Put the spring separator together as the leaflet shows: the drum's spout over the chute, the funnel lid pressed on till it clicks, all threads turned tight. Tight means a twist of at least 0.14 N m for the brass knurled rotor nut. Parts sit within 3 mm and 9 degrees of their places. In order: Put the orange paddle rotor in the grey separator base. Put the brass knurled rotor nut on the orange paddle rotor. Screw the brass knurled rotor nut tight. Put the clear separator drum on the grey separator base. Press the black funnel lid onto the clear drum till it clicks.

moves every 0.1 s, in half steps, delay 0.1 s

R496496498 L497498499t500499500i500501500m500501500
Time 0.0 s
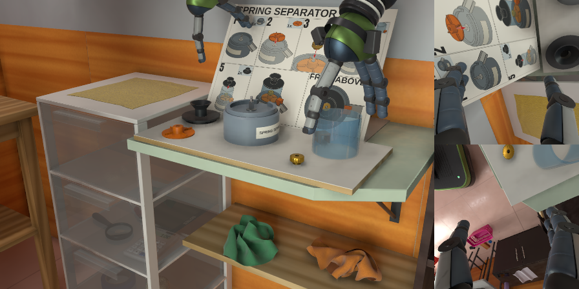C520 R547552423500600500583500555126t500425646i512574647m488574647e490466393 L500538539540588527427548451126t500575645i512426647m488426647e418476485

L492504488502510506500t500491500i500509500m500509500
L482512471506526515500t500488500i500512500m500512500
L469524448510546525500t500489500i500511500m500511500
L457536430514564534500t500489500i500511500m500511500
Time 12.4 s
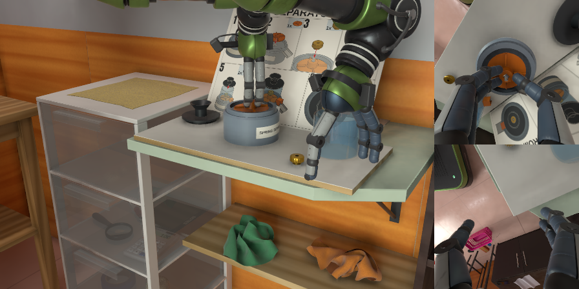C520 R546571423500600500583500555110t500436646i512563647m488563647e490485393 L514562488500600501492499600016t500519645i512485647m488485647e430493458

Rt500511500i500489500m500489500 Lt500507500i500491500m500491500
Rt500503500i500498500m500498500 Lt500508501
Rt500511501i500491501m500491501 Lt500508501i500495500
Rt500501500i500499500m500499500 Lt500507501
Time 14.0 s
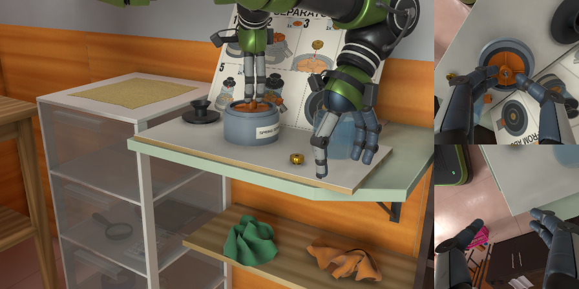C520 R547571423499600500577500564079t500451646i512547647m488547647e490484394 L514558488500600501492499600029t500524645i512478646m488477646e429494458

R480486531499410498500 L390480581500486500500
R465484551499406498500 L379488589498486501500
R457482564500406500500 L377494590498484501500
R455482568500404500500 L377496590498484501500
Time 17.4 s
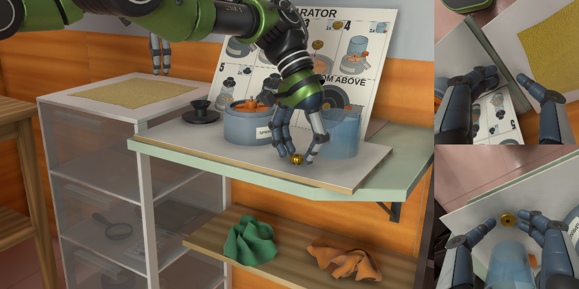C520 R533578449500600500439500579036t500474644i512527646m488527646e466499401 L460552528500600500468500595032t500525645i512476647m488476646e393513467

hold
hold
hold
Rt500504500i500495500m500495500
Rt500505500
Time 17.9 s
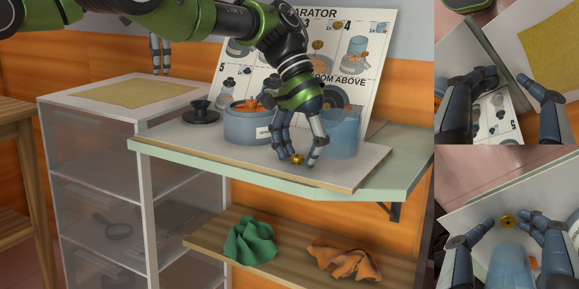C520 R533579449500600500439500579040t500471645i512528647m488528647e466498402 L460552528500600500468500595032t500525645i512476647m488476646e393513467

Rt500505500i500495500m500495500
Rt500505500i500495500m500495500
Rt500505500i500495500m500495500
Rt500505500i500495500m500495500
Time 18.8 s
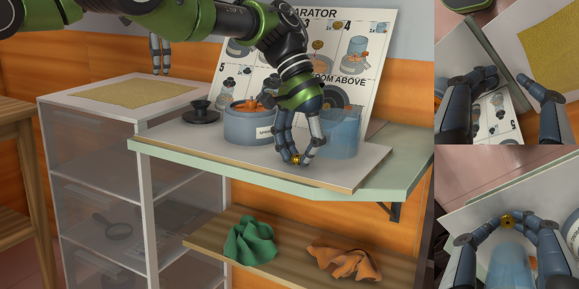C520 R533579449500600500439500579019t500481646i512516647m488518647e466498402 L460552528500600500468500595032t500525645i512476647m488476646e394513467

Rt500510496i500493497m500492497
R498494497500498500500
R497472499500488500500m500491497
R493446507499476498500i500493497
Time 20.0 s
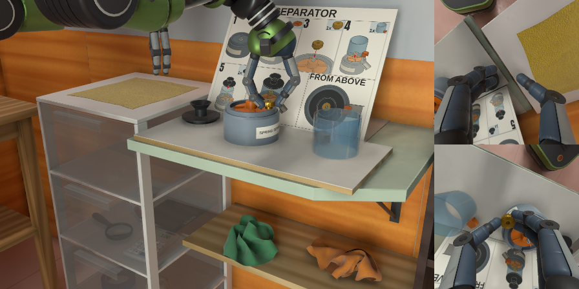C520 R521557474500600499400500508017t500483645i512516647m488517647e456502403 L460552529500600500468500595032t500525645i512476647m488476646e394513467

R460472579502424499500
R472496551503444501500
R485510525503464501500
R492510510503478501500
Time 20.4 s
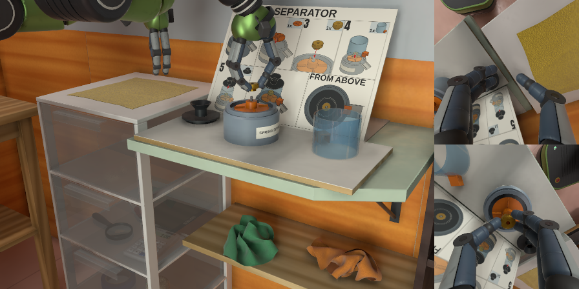C520 R515553487500600499405500468016t500483645i512516647m488517647e454501406 L460552529500600500468500595032t500525645i512476647m488476646e394513467

R495506503
hold
hold
hold
hold
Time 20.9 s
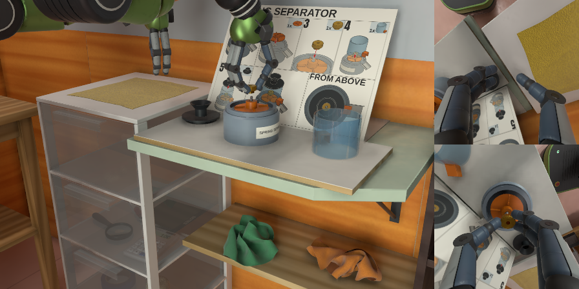C520 R514555488500600500408500461016t500483645i512516647m488517647e454501406 L460552528500600500468500595032t500525645i512476647m488476646e394513467

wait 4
R501498497
hold
hold
R501498494
R503500493
R503504493499500503500
R502508496
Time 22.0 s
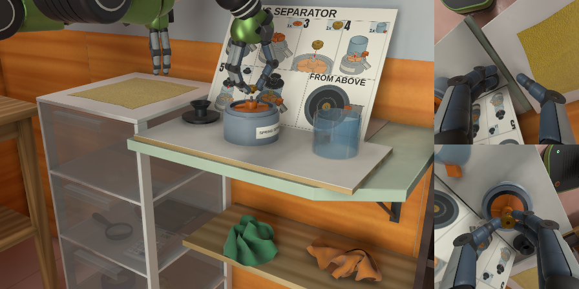C520 R514555488500600500408500461016t500483645i512516647m488517647e454501406 L460552529500600500468500595032t500525645i512476647m488476646e394513467

R502508496
R501508497
R501508497
R499510498
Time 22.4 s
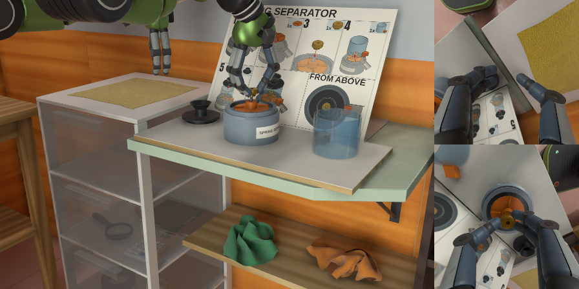C520 R515556488499600499408499461016t500483645i512516647m488517647e455501406 L460552529500600500468500595032t500525645i512476647m488476646e394513467

R498510497
R499498498
hold
hold
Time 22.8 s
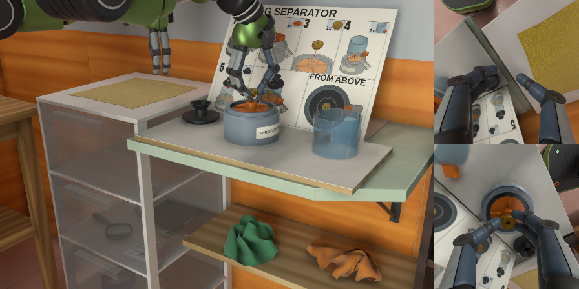C520 R515557487499600500408499461016t500483645i512516647m488517647e455501406 L460552528500600500468500595032t500525645i512476647m488476646e394513467

R501494497
hold
hold
hold
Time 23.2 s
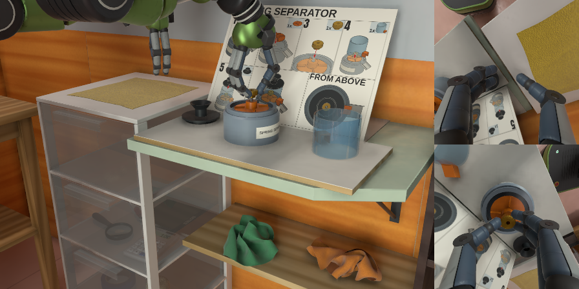C520 R515557488499600499408499461016t500483645i512516647m488517647e455501406 L460552529500600500468500595032t500525645i512476647m488476646e394513467

hold
R499500498501500497500
R498504497t500509497m500490496
R496506498
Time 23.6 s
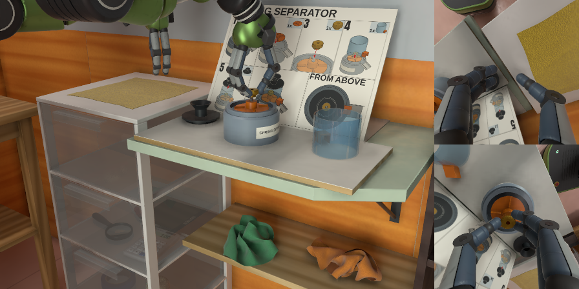C520 R515557488499600500408499461016t500483645i512516647m488517647e455501406 L460552528500600500468500595032t500525645i512476647m488476646e394513467

hold
R498506497
hold
hold
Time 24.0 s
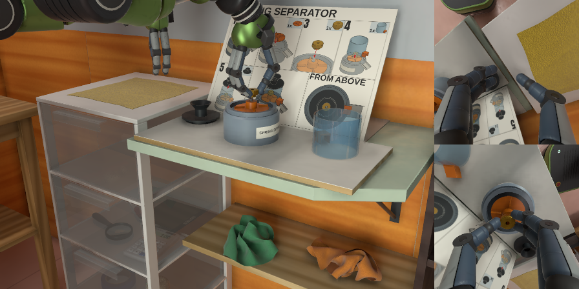C520 R515557488500600500408500461016t500483645i512516646m488516646e454501406 L460552528500600500468500595032t500525645i512476647m488476646e394513467

R499498498
hold
hold
hold
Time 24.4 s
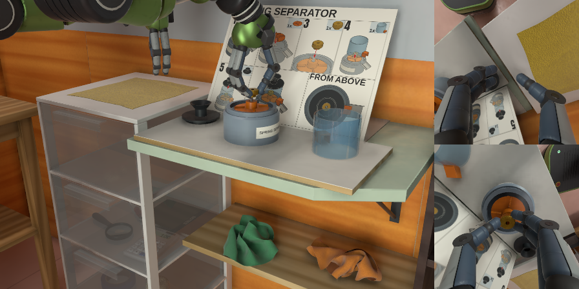C520 R515557488500600500408500461016t500482645i512516646m488516646e455501406 L460552528500600500468500595032t500525645i512476647m488476646e394513467

hold
hold
R496500498498500501500
R493500497
R493502497497500502500
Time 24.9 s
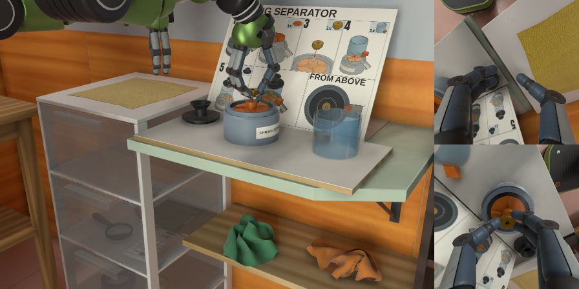C520 R515557488500600499408500461016t500482645i512516646m488516646e455501406 L460552528500600500468500595032t500525645i512476647m488476646e394513467

R493504497
R496504498
R498506497
hold
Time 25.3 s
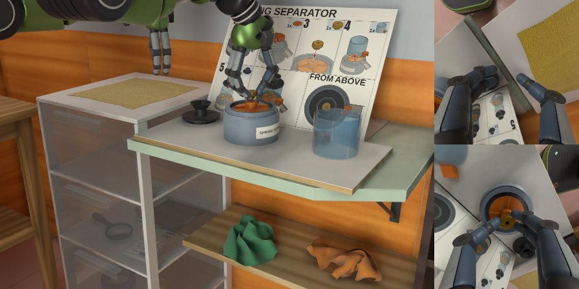C520 R514558488499600498408498461016t500482645i512515646m488516646e455501407 L460552529500600500468500595032t500525645i512476647m488476646e394513467

hold
hold
R498500497502514499500
R498500497502534499500
R497500495502566499500
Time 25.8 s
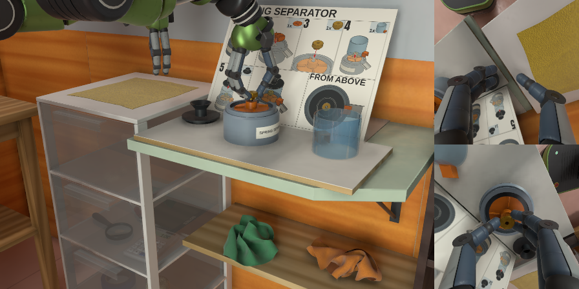C520 R514558488499600498407499462016t500482645i512515646m488516646e455500407 L460552529500600500468500595032t500525645i512476647m488476646e393513467

R497500495500592500500
R498502497499610498500
R498500497499618498500m500493498
R496500498499622496500
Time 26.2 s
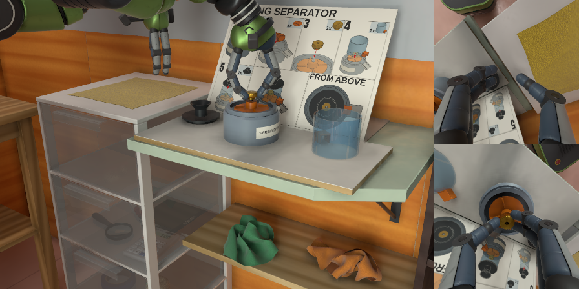C520 R514558488498600500400498505016t500482645i512514646m488516646e456496413 L460552528500600500468500595032t500525645i512476647m488476646e394513467

R498500497501616497500
R498500497499584498500
R497500495499548498500
hold
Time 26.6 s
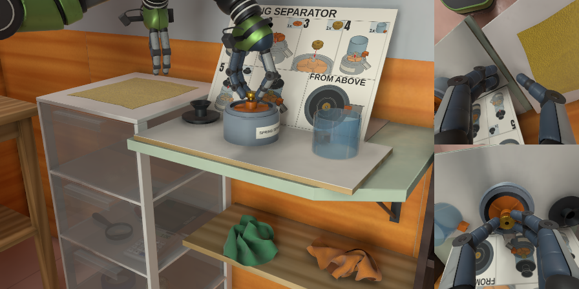C520 R514558488500600500422499563016t500482645i512514646m488516646e461482424 L460552528500600500468500595032t500525645i512476647m488476646e394513467

hold
hold
R498500497
hold
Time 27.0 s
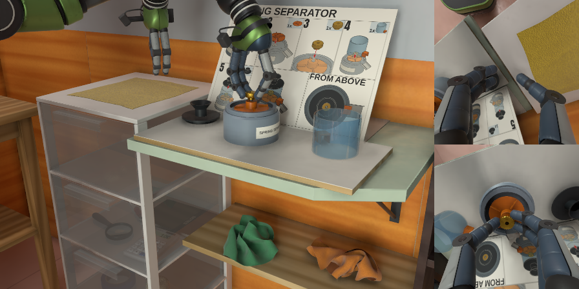C520 R514558488500600500428500570016t500482645i512514646m488516646e462480426 L460552529500600500468500595032t500525645i512476647m488476646e394513467

hold
hold
R498498497
hold
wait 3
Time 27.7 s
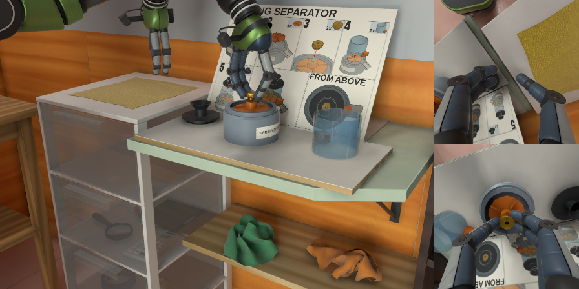C520 R514558488500600500428500569016t500482645i512514646m488516646e462479426 L460552528500600500468500595032t500525645i512476647m488476646e394513467

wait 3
R498500497500494500500t500508497i500495498m500495498
R498500497500486500500t500502500i500499500m500498500
R498500497500470500500t500499500i500501500m500501500
R499500496501454502500t500498500i500502500m500503500
R499500496505436507500t500497500i500503500m500504500
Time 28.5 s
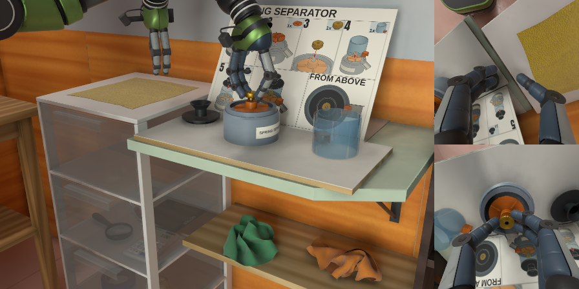C520 R514558488500600500422500562019t500480646i512516646m488517646e460484423 L460552528500600500468500595032t500525645i512476647m488476646e393513467

R502500496507424514500t500497500i500504500m500504500
R502498496506416520500i500503500
R503498498506412523500
R503498498504412524500i500502500m500501500
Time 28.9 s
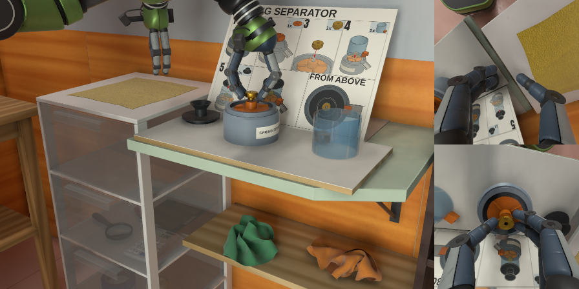C520 R514559488493600501405493530026t500477646i512519646m488520646e459491417 L460552529500600500468500595032t500525645i512476647m488476646e393513467

R504498499503416522500i500502500m500501500
R504498499501440516500i500502500m500501500
hold
hold
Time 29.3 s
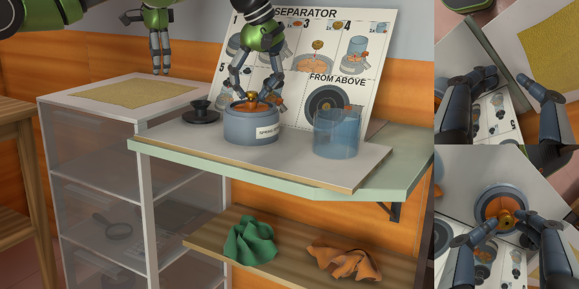C520 R514559488481598496403481484028t500476646i512521646m488521647e462492414 L460552528500600500468500595032t500525645i512476647m488476646e393513467

hold
hold
hold
R498498497500506500500t500505500i500495500m500495500
R498498497500512500500
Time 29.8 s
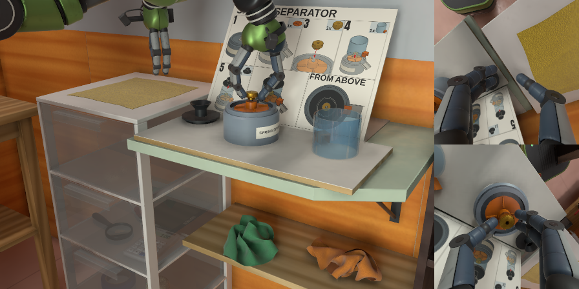C520 R514558488480598495404479480028t500476646i512522647m488522647e462492414 L460552528500600500468500595032t500525645i512476647m488476646e393513467

R498498497500522500500t500505500i500495500m500495500
R498498497500530500500t500502499i500500499m500500499
R498498494500546500500t500506498i500498499m500498499
R498498494500562500500t500509496i500496498m500496498
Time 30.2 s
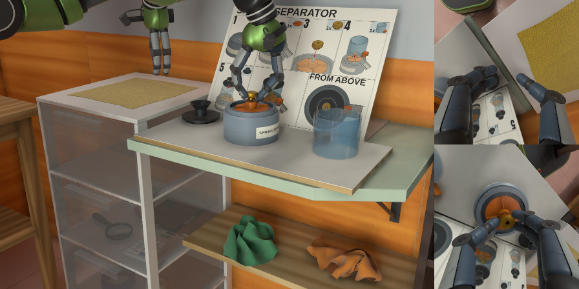C520 R514559488479598497403479489021t500480646i512517646m488518647e462491414 L460552529500600500468500595032t500525645i512476647m488476646e393513467

R497498492500590500500t500510496i500494498m500494498
R495498493500616500500t500511496i500494498m500493498
R494498492500634500500i500494498
R493498493499642498500t500511496i500493498m500492497
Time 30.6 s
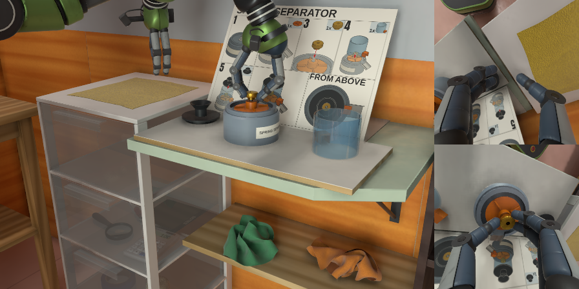C520 R514559487480598507408479532018t500481645i512516645m488517646e463489416 L460552528500600500468500595032t500525645i512476647m488476646e393513467

R493496493499644498500
R491496494497644499500
R492496496498644501500
R492496496498644501500
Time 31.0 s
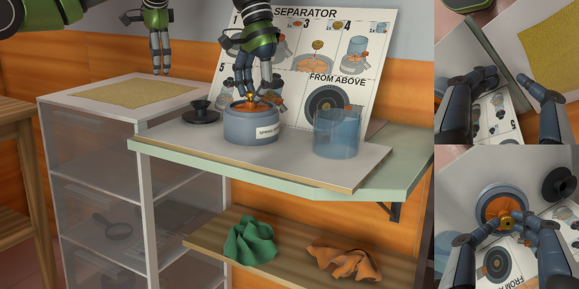C520 R514559487494598520468479593017t500482645i512515645m488516646e466482421 L460552528500600500468500595032t500525645i512476647m488476646e393513467

R492496496498644501500
R492496498498644501500
R492496498500644500500
R492496498500644500500
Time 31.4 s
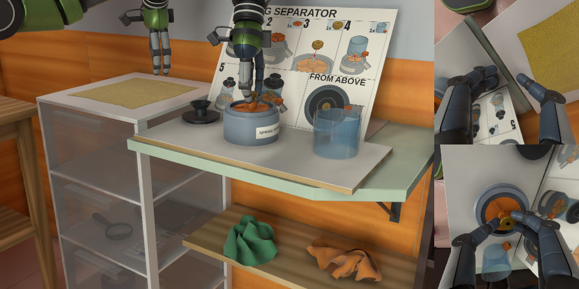C520 R513559487508598519537479591017t500482644i512515645m488516645e469479422 L460552528500600500468500595032t500525645i512476647m488476646e393513467

R493496500501644502500
R494496499501644502500
R496496501501644502500
R496498501500644500500
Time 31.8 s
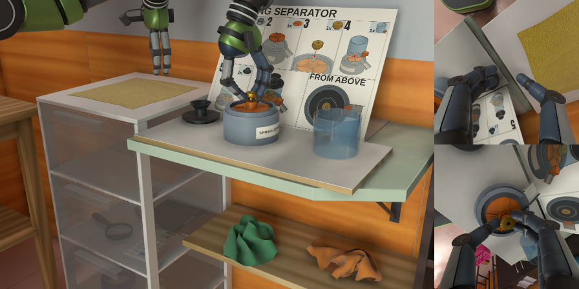C520 R513559488520598507591479535017t500482644i512516646m488517646e470480420 L460552528500600500468500595032t500525645i512476647m488476646e393513467

R498498501500644500500
R498498501502644499500
R500496500502644499500m500490497
R500498500502644499500
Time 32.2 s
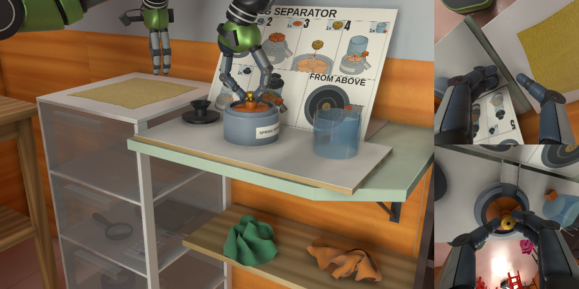C520 R513559488519598490588478458017t500482644i512516646m488517646e468485417 L460552529500600500468500595032t500525645i512476647m488476646e393513467

R502498499502644499500
R501498497502644499500
R501498497502644499500
R501498497502636499500
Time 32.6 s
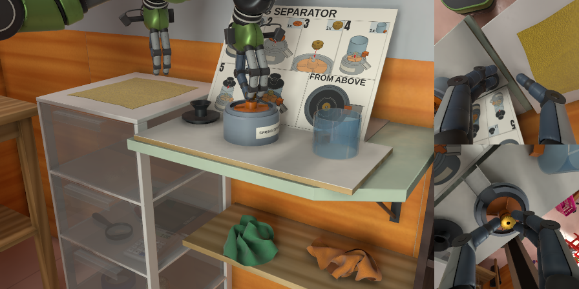C520 R514559488506598479530478407017t500482644i512516646m488516646e466490413 L460552529500600500468500595032t500525645i512476647m488476646e393513467

R501498497501598497500
R498498497501554497500
hold
hold
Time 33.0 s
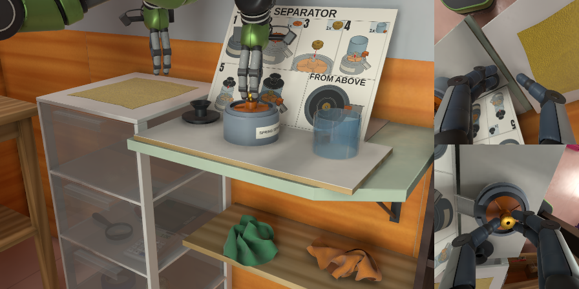C520 R514559488493598480471479407017t500482644i512516646m488516646e464493412 L461552528500600500468500595032t500525645i512476647m488476646e393514467

hold
R496498498499500498500
hold
hold
R498498497500500500500
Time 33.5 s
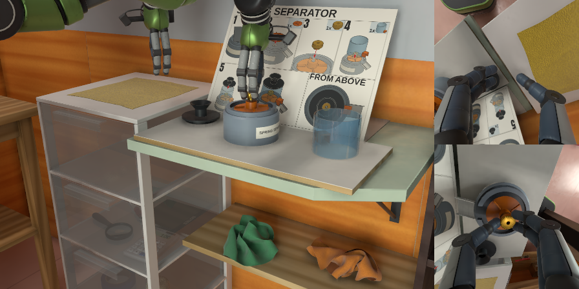C520 R514559488493598481468479408017t500482644i512516646m488516646e463493412 L461552528500600500468500595032t500525645i512476647m488476646e393513467

Rt500509497i500492497
hold
hold
R496498498499492498500t500506499i500495499m500494498
R494498499499484498500t500501500i500499500m500499500
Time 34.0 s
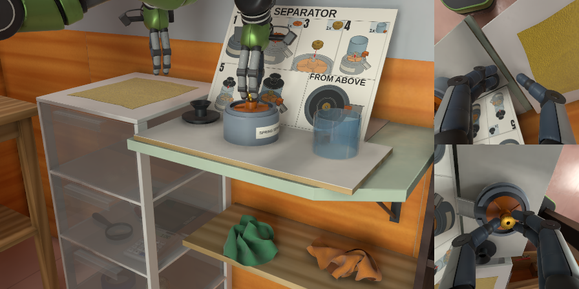C520 R514559488492598481468480408017t500482644i512516646m488516646e463493411 L460552528500600500468500595032t500525645i512476647m488476646e393513467

R493498497499468498500t500499500i500501500m500501500
R493498497499450498500t500498500i500502500m500503500
R493498497499416498500t500498500i500502500
R494498495499386498500
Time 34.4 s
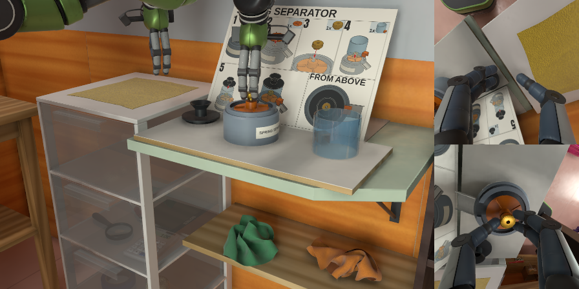C520 R514559489495598480481480404021t500480645i512519647m488518646e463493412 L460552528500600500468500595032t500525645i512476647m488476646e393513467

R495498496500364500500t500499499i500500499
R495498496500356500500t500500499
R494498495501354502500
R494496495501352502500
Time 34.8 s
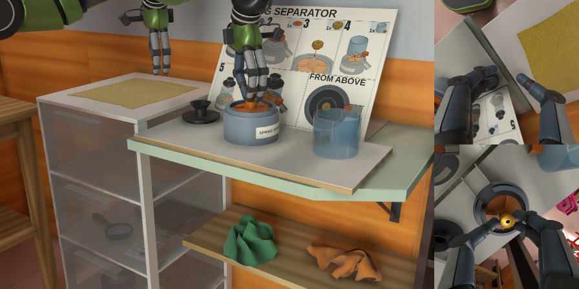C520 R513559488510598481546478414024t500479644i512520646m488519646e465490413 L460552529500600500468500595032t500525645i512476647m488476646e393513467

R495498493499352503500
R495496493499352503500
R495498493499352503500i500501500m500501500
R497496492499352503500t500499501m500502500
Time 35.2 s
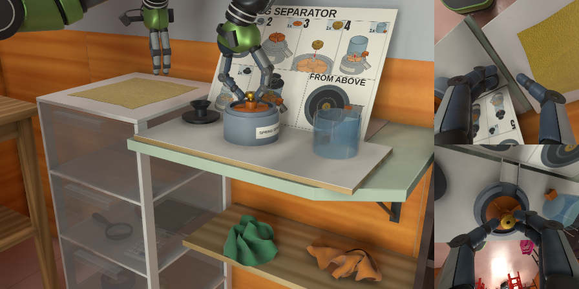C520 R513559488521598495595478477023t500479644i512520646m488519646e468485417 L460552528500600500468500595032t500525645i512476647m488476646e393513467

R497496492499352503500i500502501
R499496491498352501500t500498501
R499496491498352501500
R500496490498352501500m500501500
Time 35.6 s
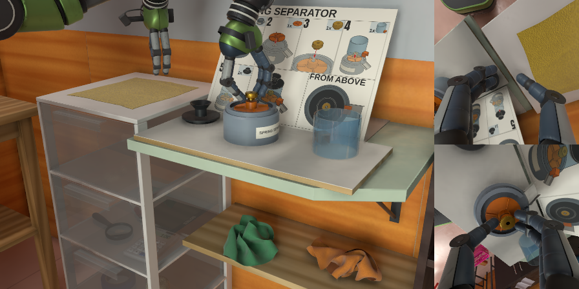C520 R513559488518598512581479555026t500478645i512521646m488521646e470479421 L460552529500600500468500595032t500525645i512476647m488476646e393513467

R502496492498352501500
R501498494498352501500
R502498496500352500500
R502498496500352500500
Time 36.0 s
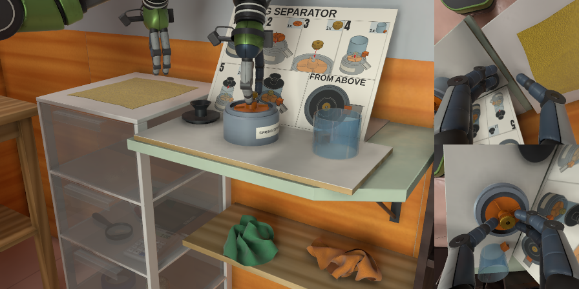C520 R514559487503598521513479597028t500477645i512522647m488522646e468480422 L460552528500600500468500595032t500525645i512476647m488476646e393513467

R502498496499352498500
R503496498499352498500
R502498499499352498500
R502498499499352498500
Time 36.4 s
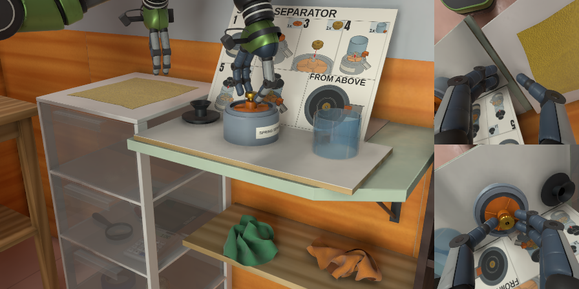C520 R514559488486598516437479574028t500477645i512522647m488522646e465485419 L460552528500600500468500595032t500525645i512476647m488476646e393513467

R500498500500352500500
R501498502502360499500
R501498502502400499500
R502498499501444497500
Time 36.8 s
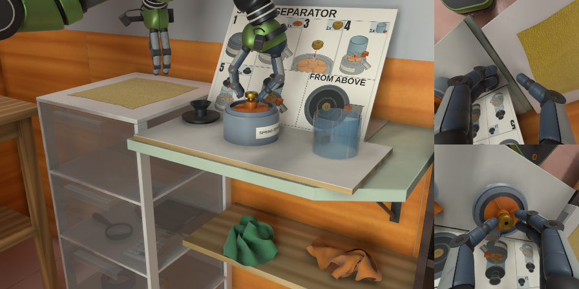C520 R514559488478598500402478503028t500477645i512522647m488522646e463490416 L460552528500600500468500595032t500525645i512476647m488476646e393513467

R501498497
R499498496502494499500
hold
hold
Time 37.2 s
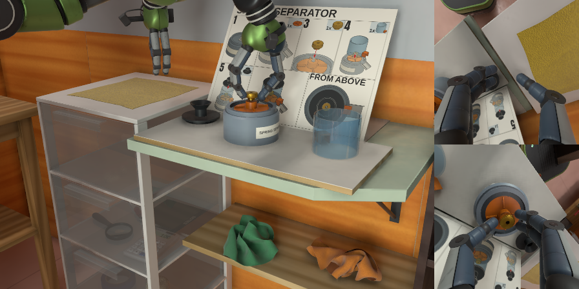C520 R514559488480598495404479479028t500477645i512522647m488522646e462491414 L460552529500600500468500595032t500525645i512476647m488476646e393513467

hold
R498498497500506500500t500505500i500495500m500496500
R498498497500514500500
R498498497500522500500i500495500m500496500
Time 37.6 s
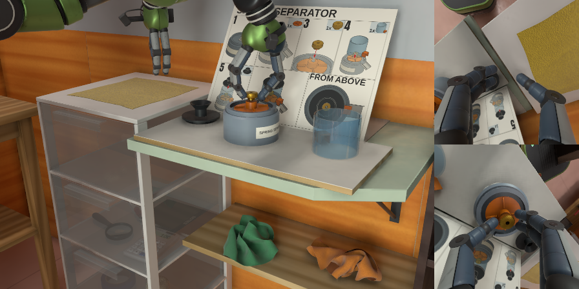C520 R514559488480598495404479480026t500478645i512521647m488521646e462492414 L460552528500600500468500595032t500525645i512476647m488476646e393513467

R498498497500532500500t500501500i500499500m500501500
R498498497500546500500t500504499i500498499m500499500
R497498495500562500500t500507497i500496498m500496499
R495498493500590500500t500506498i500497499m500497499
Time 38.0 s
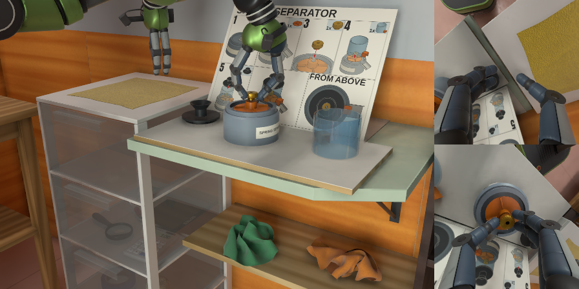C520 R514559488479598499402479496021t500480646i512517647m488519646e462491415 L460552529500600500468500595032t500525645i512476647m488476646e393513467

R495498493500616500500t500507498i500496499m500496499
R494498492500634500500t500508498i500495499
R493498493500642500500t500510497i500494498m500496499
R493498493497644499500t500511496i500494498m500495498
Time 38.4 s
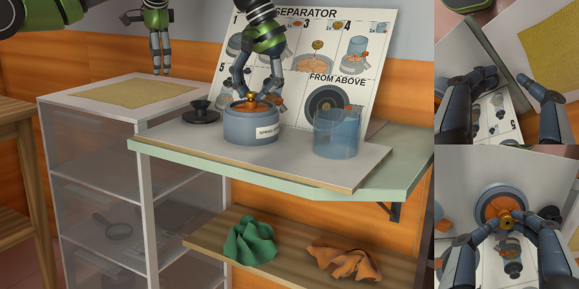C520 R514559488482598511416479550018t500481645i512516646m488517646e464488417 L461552528500600500468500595032t500525645i512476647m488476646e393513467

R491498494497644499500t500512496i500493498m500494498
R491496494498644501500
R491496497498644501500t500512496
R491496497498644501500
